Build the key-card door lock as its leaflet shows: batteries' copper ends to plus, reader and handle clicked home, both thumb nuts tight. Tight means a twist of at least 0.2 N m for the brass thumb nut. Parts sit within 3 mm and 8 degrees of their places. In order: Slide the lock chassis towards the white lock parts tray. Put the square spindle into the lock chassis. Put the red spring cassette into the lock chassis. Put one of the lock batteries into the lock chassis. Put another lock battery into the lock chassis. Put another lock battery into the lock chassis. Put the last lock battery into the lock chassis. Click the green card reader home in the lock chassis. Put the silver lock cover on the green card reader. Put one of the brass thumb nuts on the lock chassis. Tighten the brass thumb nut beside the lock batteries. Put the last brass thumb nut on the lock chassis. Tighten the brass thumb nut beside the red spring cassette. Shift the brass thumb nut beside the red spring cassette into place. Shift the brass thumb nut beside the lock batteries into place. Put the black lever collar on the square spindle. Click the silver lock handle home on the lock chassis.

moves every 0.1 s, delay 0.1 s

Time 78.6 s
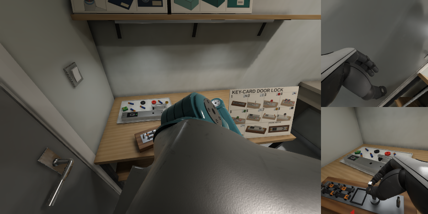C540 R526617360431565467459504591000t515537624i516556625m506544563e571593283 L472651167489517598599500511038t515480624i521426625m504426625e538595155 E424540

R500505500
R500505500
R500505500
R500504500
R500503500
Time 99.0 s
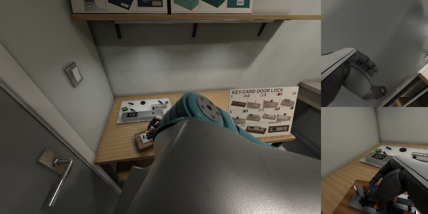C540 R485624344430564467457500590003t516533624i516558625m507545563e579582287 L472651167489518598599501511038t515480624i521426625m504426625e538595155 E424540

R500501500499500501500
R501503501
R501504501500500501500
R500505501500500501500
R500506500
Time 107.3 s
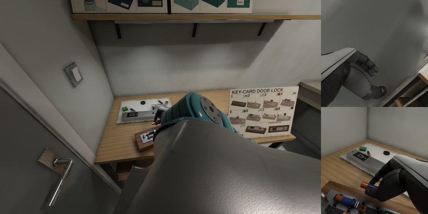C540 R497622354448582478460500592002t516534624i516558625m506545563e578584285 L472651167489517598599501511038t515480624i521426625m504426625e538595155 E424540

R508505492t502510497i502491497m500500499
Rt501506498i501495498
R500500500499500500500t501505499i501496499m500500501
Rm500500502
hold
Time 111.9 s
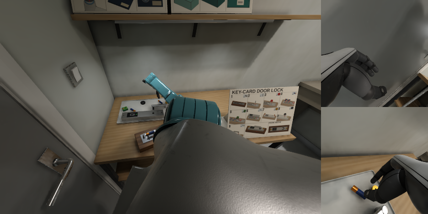C540 R501625430495600507574499567011t516529625i515565626m507544574e525583349 L472651167489518598599500511038t515480624i521426625m504426625e538595155 E424540

R498522502t500499500i500501500
R498525502
R499522501
R500519501
R500517501
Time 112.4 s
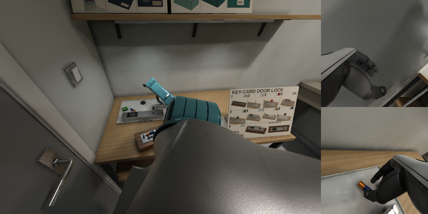C540 R500636431494600505574501568012t516528625i515566626m507544575e522585348 L472651167489517598599500511038t515480624i521426625m504426625e538595155 E424540

R499511501
hold
hold
R500501499i500501499
hold
Rt499506500i500494500
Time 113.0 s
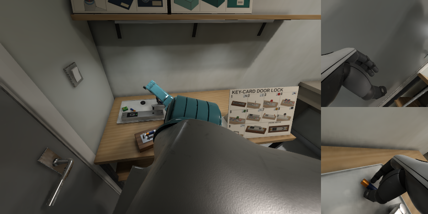C540 R500639431494600506574500568012t516528625i515566625m507544575e521586347 L472651167489517598599500511038t515480624i521426625m504426625e538595155 E424540

Ri500496500
Ri500496500
Rt500506500i501494500
Rt500506500
Ri500495500
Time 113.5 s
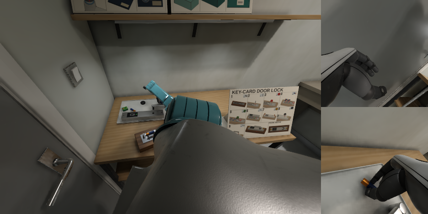C540 R500638431494600506574501568003t515534625i516561626m507544575e521586348 L472651167489517598599500511038t515480624i521426625m504426625e538595155 E424540

Rt500504498i500496498m500500499
Rt501508497i501491497m500500497
Rt501513495i502487495
Ri502488496m500500497
R500495500i502487496m500500497e505497502
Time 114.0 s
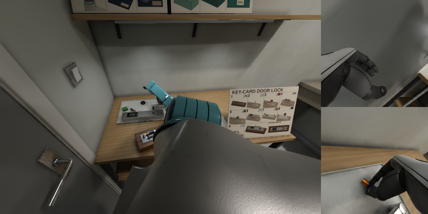C540 R500639431494600506574500568001t515536624i516560626m507544572e521586347 L472651167489517598599500511038t515480624i521426625m504426625e538595155 E424540

R500486500m500500497
R500476498500495500500t502512496m500500497
R499472494500487501500
R499473488500478500500m500500497
R498478484500471500500
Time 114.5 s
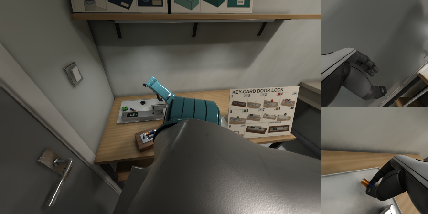C540 R500627429493600505561501579001t515536624i516559626m507544568e531585347 L472650167489518598599500511038t515480624i521426625m504426625e538595155 E424540

R498483481500468500500
R498486480500467500500m500500497
R497489479500467500500
R497492478500466501500e530498484
R497495477500466501500m500501498
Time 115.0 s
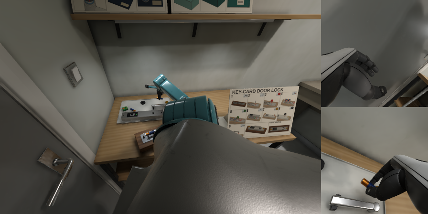C540 R498621418491600500506500600001t515536624i516559626m507544564e548586338 L472650167489518598599500511038t515480624i521426625m504426625e538595155 E424540

R497496477500467500500
R496497476499467500500
R496497476499467500500
R497498476500467501500
R497498476500466501500
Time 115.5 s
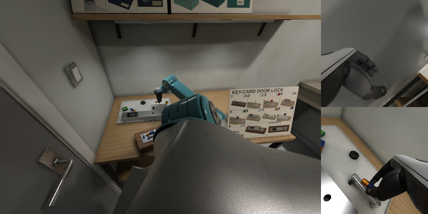C540 R497619406493600496453500588002t515536624i516559626m507545563e559583332 L472651167489517598599500511038t515480624i521426625m504426625e538595155 E424540

R496499475499466500500
R496499475499467500500
R496500475499467500500
R497500475499466500500
R496500475499466500500
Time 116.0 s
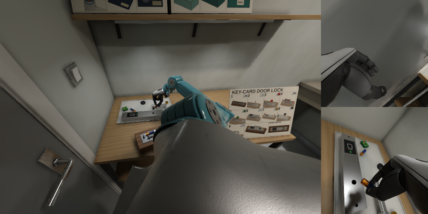C540 R495618393496600493411500546002t515536624i516559626m507545563e562580332 L472651167489517598599501511038t515480624i521426625m504426625e538595155 E424540

R496500475499467500500
R496500474500467500500
R496501474500466500500
R496501474499466500500
R496501474499466500500
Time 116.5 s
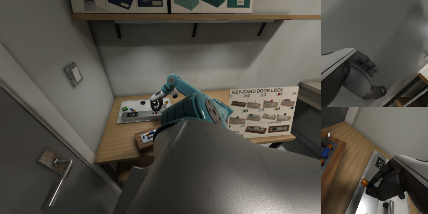C540 R493618378501600492402500481002t515536624i516559626m507545563e560577336 L472651167489517598599500511038t515480624i521426625m504426625e538595155 E424540

R496500474500467500500
R496500474500467499500
R496501474500467499500e491490514
R496501474499467500500e491489514
R496501474499467500500
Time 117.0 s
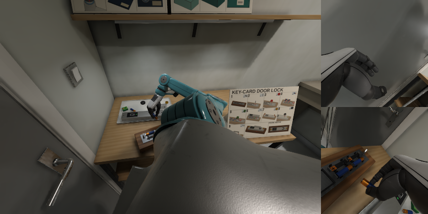C540 R492619366506600494426500433002t515536624i516559626m507545563e556573342 L472650167489518598599500511038t515480624i521426625m504426625e538595155 E424540

R496501474500466500500
R496502475500466500500
R496502475500467500500
R496503475500467500500
R497503474500467499500
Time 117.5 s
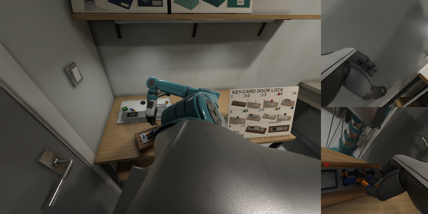C540 R490619352508600499478500402002t515536624i516559626m507545563e549569349 L472650167489518598599500511038t515480624i521426625m504426625e538595155 E424540

R497504475500467499500e482485515
R497505476499468500500e480481516
R497506478499471500500e479481515
R498507483500476500500
R498505489500484500500
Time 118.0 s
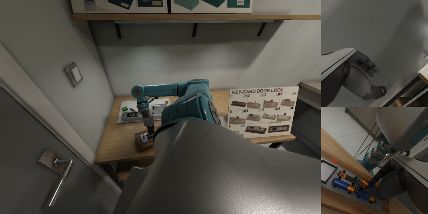C540 R488623340508600504538500407002t515536624i516559626m507545563e539560356 L472651167489517598599500511038t515480624i521426625m504426625e538595155 E424540

hold
R500500499
hold
hold
hold
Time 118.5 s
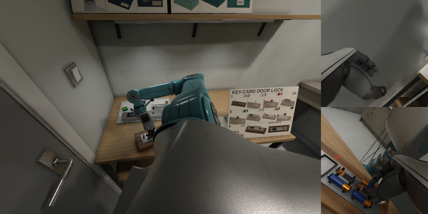C540 R488623338508600504543500410002t515536624i516559626m507545563e537559357 L472651167489517598599501511038t515480624i521426625m504426625e538595155 E424540

R499502500501502498500
R498503501502503496500
R498504501
R499505500500501499500
R500506500
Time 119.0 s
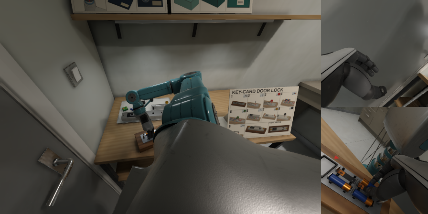C540 R488625339512599505541500409002t515536624i516559626m507545563e535557358 L472651167489518598599500511038t515480624i521426625m504426625e538595155 E424540

R500505500
R500505500
R500506500
R500506500
R500500500
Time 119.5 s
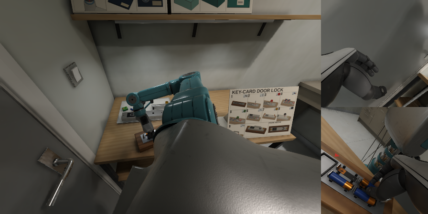C540 R488627339512599505540500408001t515536624i515560626m507545563e534558358 L472651167489517598599501511038t515480624i521426625m504426625e538595155 E424540

Rt501510497i502486495
R500499501
hold
hold
hold
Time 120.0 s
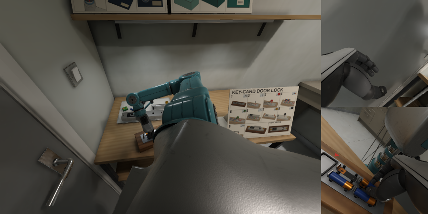C540 R488627339512599505540500408001t515536624i516560626m507545563e534557358 L472651167489517598599500511038t515480624i521426625m504426625e538595155 E424540

hold
R500501501t501505499i501494498
Rt500499500i500501500
hold
R500499500t500497500i500501500
R500490500t500496500i500501499
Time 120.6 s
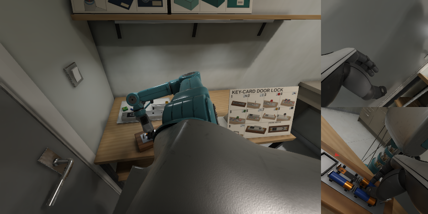C540 R488627339512599505540500408003t515536624i515563626m507545563e534557358 L472651167489517598599500511038t515480624i521426625m504426625e538595155 E424540

R499482501500502499500t500495500i500502499
R496481506501511498500t500495500i500503499m500500502
R492486512501521497500m500499507
R490493516501528496500i500501500m500499505
R489498518500531495500m499499507
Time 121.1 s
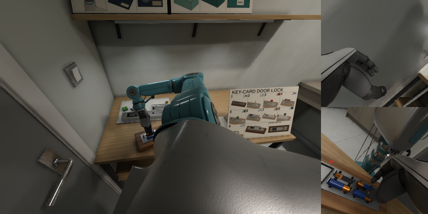C540 R484619344518598502510500400010t515530624i515565625m507544568e537558357 L472651167489517598599501511038t515480624i521426625m504426625e538595155 E424540

R489499519500533495500m499500505
R489500520500533495500m499500505
R490500520499533495500m500500502e505504497
R489500520499532496500m500500502
R490500520498532496500
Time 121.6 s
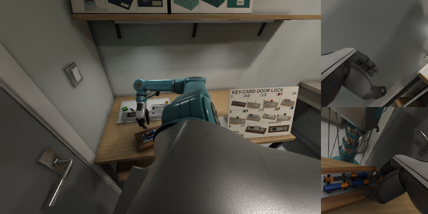C540 R479619352524596489457500410010t515529624i515565625m506544573e539561356 L472651167489517598599500511038t515480624i521426625m504426625e538595155 E424540

R490500521498533496500
R490500521497533496500
R491500520497533497500
R491500520497533498500e510506494
R491500520496533498500
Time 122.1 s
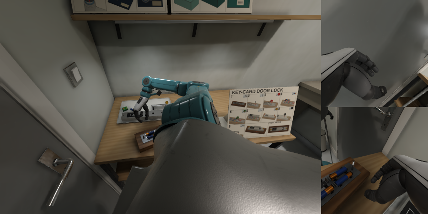C540 R474619362518594470414500450010t515529624i515565625m506544574e543566353 L472651167489517598599500511038t515480624i521426625m504426625e538595155 E424540

R491500520496533498500
R492500519496533499500
R492500519495532500500
R492500519495532500500
R492501519496533501500e514505491
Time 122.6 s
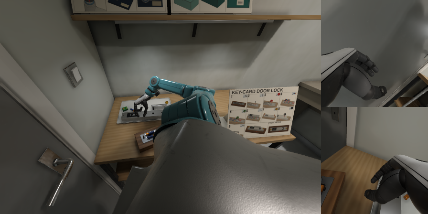C540 R469619372498590457400500506010t515529624i515565625m506544574e548570349 L472651167489518598599501511038t515480624i521426625m504426625e537595155 E424540

R492501518496533501500
R493501517496533502500
R493501517496533502500
R493502516496533503500
R492503516496533503500
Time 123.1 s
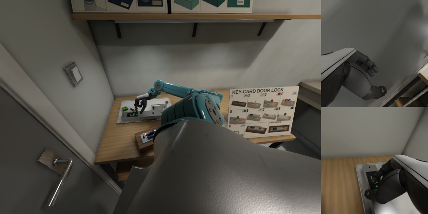C540 R464619381470587460421501562010t515529624i515565625m506544574e555571344 L472650167489518598599500511038t515480624i521426625m504426625e538595155 E424540

R493504516497534504500
R493504515497534504500
R493504514498533505500
R492504514498533505500
R492505514499534505500
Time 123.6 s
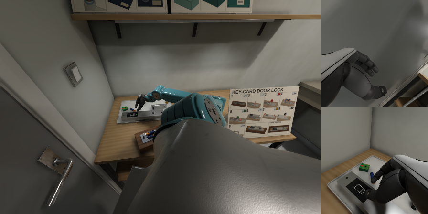C540 R459621391444581485475501597010t515529624i515565625m506544574e556579339 L472650167489518598599500511038t515480624i521426625m504426625e538595155 E424540

R492506514500534505500
R492508513500534505500
R492510512500534505500
R492512511501534504500
R492513509502532504500
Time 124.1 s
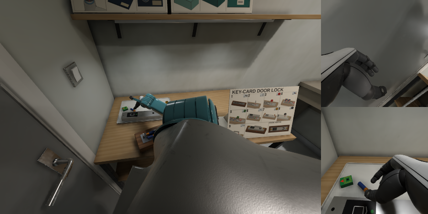C540 R454625399438575522534501594010t515529624i515565625m506544574e538602326 L472650167489518598599500511038t515480624i521426625m504426625e538595155 E424540

R493512507502527503500
R495511505501521502500
R498507503501512501500
hold
hold
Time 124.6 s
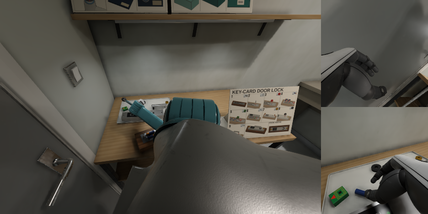C540 R453629401443573538556500583010t515529624i515565625m506544574e524609319 L472650167489518598599500511038t515480624i521426625m504426625e538595155 E424540

hold
hold
R492507504499501499500t500498500i499501500e492497505
R485513508499502499500
R484516510i500501500
R488517508
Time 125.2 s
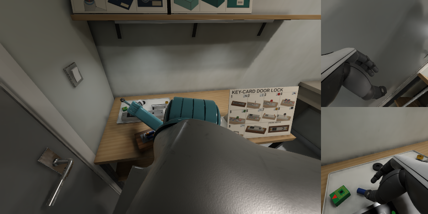C540 R448634404445574539558501582012t515528624i515566625m506544574e518608321 L472651167489517598599500511038t515480624i521426625m504426625e538595155 E424540

R492516506
R493514505
R496509503
hold
hold
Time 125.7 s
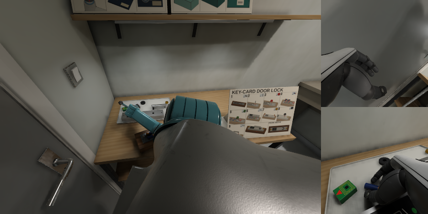C540 R445639406444574539558500582012t516528624i516566625m506544574e514608321 L472651167489517598599500511038t515480624i521426625m504426625e538595155 E424540

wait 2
Rt500504500i500496500
R500501500
Ri500496500
Rt499504500i500495500
Ri500495500
Rt499503500i500495500
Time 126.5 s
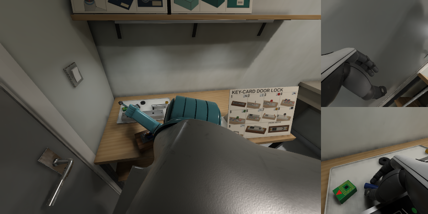C540 R445639406444574539558500582005t516532624i516561626m506544574e514608321 L472651167489517598599500511038t515480624i521426625m504426625e538595155 E424540

Rt499504500i500494500
Rt499502499i500497499
Rt500506498i501493497m500500498
R500502500t501511496i502489495m500500497
R500497500
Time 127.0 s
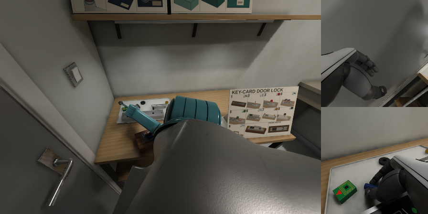C540 R445639406444574539558500582003t516533624i516558625m506544573e514608321 L472651167489517598599500511038t515480624i521426625m504426625e538595155 E424540

R500487500t500512497m500500497
R502475498499499499500t500510497i501492497m500500497
R506467492495496499500t500506499i501496499m500500497e512495509
R513465483490492499500t501505499m500500497e522494511
R518467474486487499500m500500497e529493510
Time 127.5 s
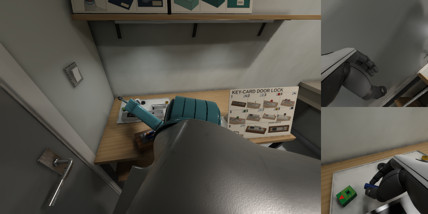C540 R448627402444577530553506584003t515533624i516558625m506544568e519606324 L472651167489517598599500511038t515480624i521426625m504426625e538595155 E424540

R523473467485483499500t501507498i501494498m500500497
R526482464485481500500t501508498i501493498m500500497
R528491462487480501500t501509497i501492497m500500497
R530497461489480503500t501510497i501491497
R534500460492479504500t501511496i501489496m500501498
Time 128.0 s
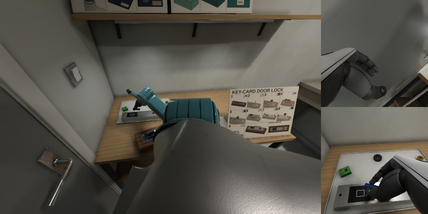C540 R461619382439579493524527593002t515534624i516558625m506544564e538604321 L472650167489518598599500511038t515480624i521426625m504426625e538595155 E424540

R537501460495479506500i501490497
R539501460498479507500
R540501460502479508500t502511497
R541501461506480508500e547481449
R540502463509482508500e549469450
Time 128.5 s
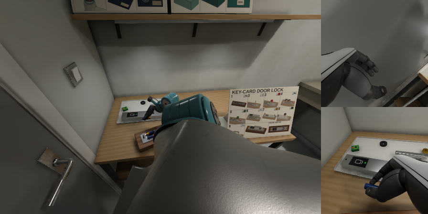C540 R481619360438572470485527595002t516534624i516558625m506545563e563599300 L472650167489518598599501511038t515480624i521426625m504426625e538595155 E424540

R538504466512484507500e541466450
R537508469514485506500e528471448
R532510473514488505500e518475455
R525510479512491503500e514476469
R516508487508494501500e510482483
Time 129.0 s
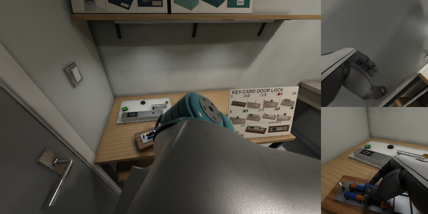C540 R500623345438574472460501592002t516535624i516558625m506545563e577584276 L472651167489517598599500511038t515480624i521426625m504426625e538595155 E424540

Rt501507498i501493498e505492494
Rt501504499i501496499
Rm500499501
Rm500499502
Rt501504499
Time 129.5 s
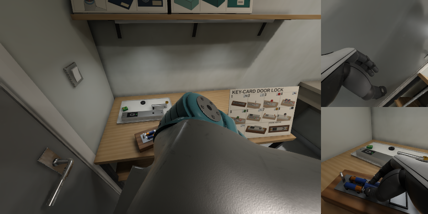C540 R500624344438574473459500591003t516534624i516559626m506544564e578582275 L472650167489518598599501511038t515480624i521426625m504426625e538595155 E424540

R500502499499500502500e501498501
R500504499499500504500e502497502
R500505500
R500505500
R499505500
